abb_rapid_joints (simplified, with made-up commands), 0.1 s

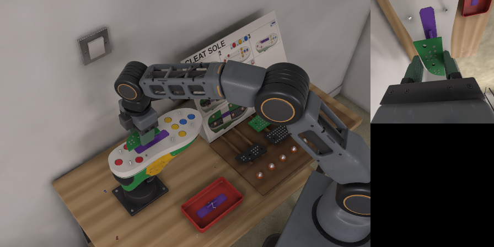R joints -12 39 69 0 72 -59, 604 114 264, 0 0 -100, -94 33 0, 46. Torso joints 516. Camera 141 633 1118, 34 -54 -77, -85 -52 -1
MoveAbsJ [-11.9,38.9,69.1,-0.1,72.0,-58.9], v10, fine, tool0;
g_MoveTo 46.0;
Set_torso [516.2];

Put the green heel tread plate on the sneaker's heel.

MoveAbsJ [-14.5,48.0,55.4,0.1,76.2,-56.4], v600, fine, tool0;
g_MoveTo 38.2;
